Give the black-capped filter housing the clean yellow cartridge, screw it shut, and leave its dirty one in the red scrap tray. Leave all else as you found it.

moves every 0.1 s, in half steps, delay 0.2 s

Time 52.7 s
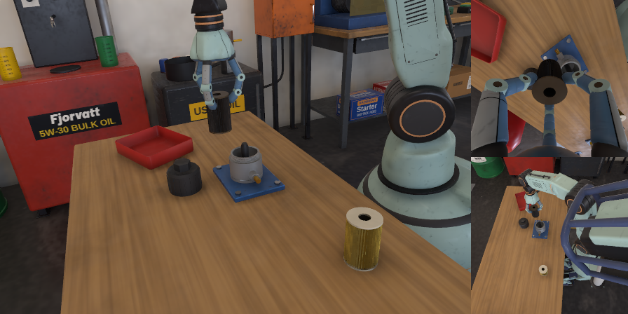C526 R481561451501600500570499429046t500469645i527516645m472516645e562476428

R414520566501508502500
R413520567501510502500
R414520568501510502500
R415522567500508503500
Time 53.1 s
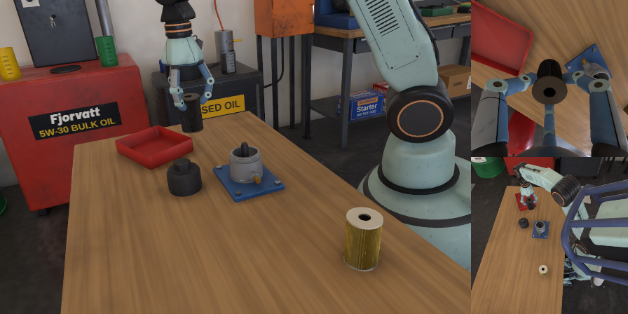C526 R463564465501600500565499424046t500469645i527516645m472516645e542484436

R417522563500508503500
R427526556501510502500
R441530545501510502500
R462532529501506502500i468479480
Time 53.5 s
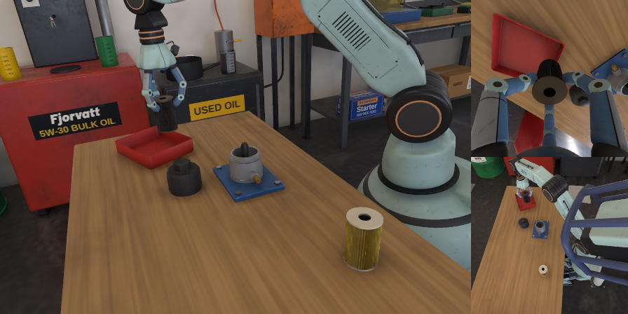C526 R444569479501600499560499420046t500469645i527516645m472516645e524498447

R479530516501506502500
R492520506
hold
hold
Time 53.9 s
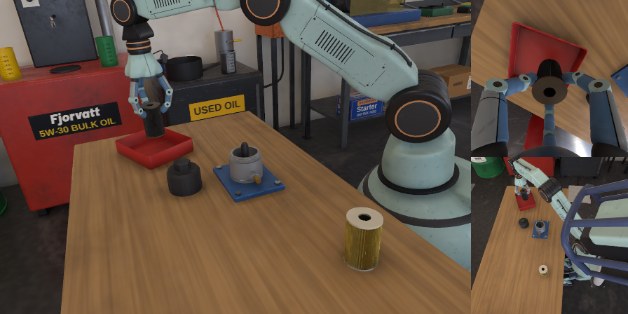C526 R435575486501600500555499416046t500469645i527516645m472516645e515510453

hold
R500520500
R500540500
R500550500
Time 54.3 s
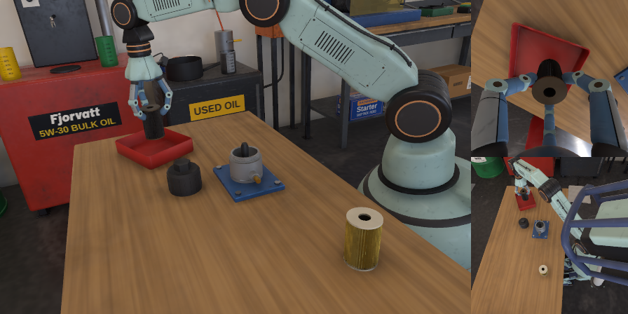C526 R434576486500600500554500416046t500469645i527516645m472516645e515510453

R500546500
R500534500501500502500
R500520500
hold
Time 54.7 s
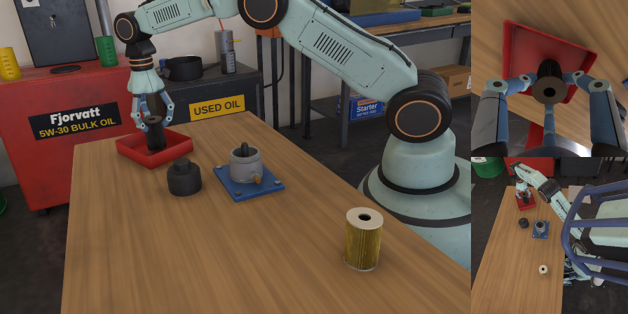C526 R434586486500600500554500416046t500469645i527516645m472516645e514511453

hold
Rt500521492i475483487m527485487
R500502500500498500500t500507498i491494497m510494497
R500500500t500499500i501500500m499500500
R500498500500498500500t500497500i502502500m498502500
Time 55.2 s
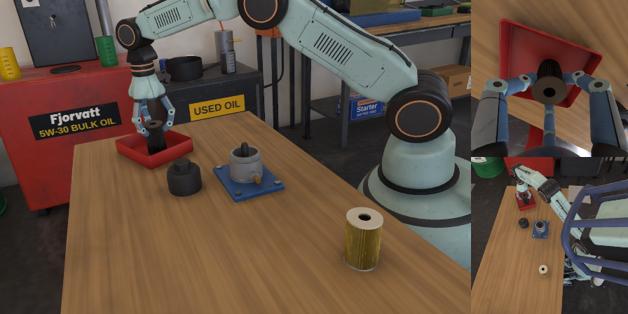C526 R434588486500600500555501416047t500469645i527516645m472516645e514511453

R500488500500494500500t500496500i504502500m496503500
R500476500500488500500t500483500i516509500m485509500
R500464500500484500500t500482501i517509501m484509501
R505456496500482500500t500486501i513507501m488507501
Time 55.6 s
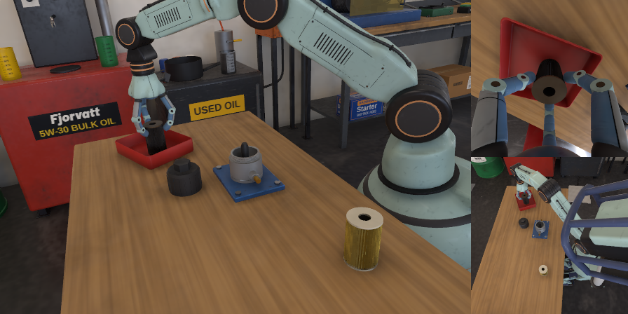C526 R434587486500600500557500418053t500465646i529517646m470517646e514511453

R520456477500478500500i505503500m495503500
R540462454499474498500t500499500
R559474432500472500500
R567490423500474500500
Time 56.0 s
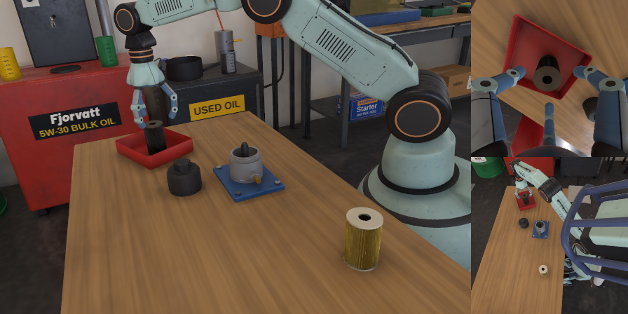C526 R436579484499600500568501426087t500448647i545526647m455526647e516507451

R571498418499474498500
R570500421500474497500
R569500419502472499500
R571498418499472498500
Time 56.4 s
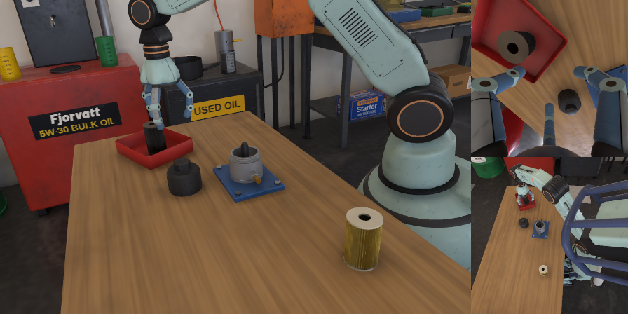C526 R450576468499600500581501442087t500448647i545526646m455526646e530492440

R571498418499474498500
R569500419499474498500
R570500417500474497500
R570500417502476499500
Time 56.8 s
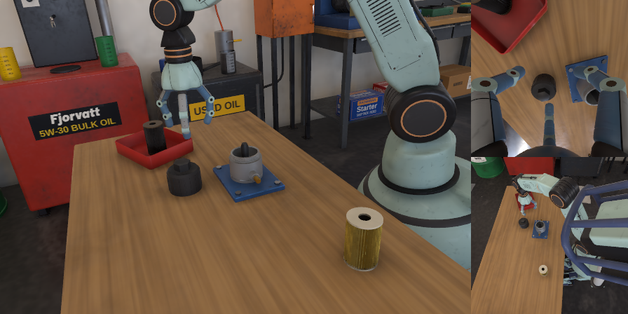C526 R466576451499600501591501460087t500448647i545526646m455526646e545482431

R553500437500480500500
R525500471499490498500
hold
hold
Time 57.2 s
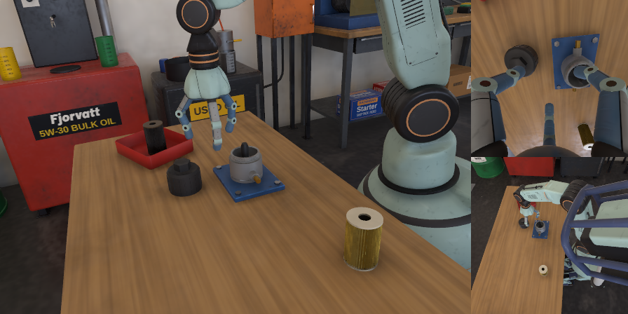C526 R481576435499600502597502477087t500448647i545526646m455526646e560476426

hold
hold
R515500481
R532500460
